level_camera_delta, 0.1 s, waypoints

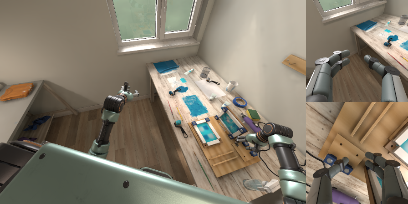R 588 704 185, 0 100 -1, -82 1 57, 39, tips 0 -29 146, 12 28 147, -12 28 147. L -141 492 482, 16 49 86, 95 17 -27, 34, tips 0 26 145, 12 -25 146, -12 -25 146. Base. Head 14 52. Camera 786, 0 79 61, 100 0 0

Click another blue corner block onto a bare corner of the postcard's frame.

R559500522501411501499t500500500i500500500m500500500 L500500499500499500501t500500500i500499500m500500500 B500500501 E498501
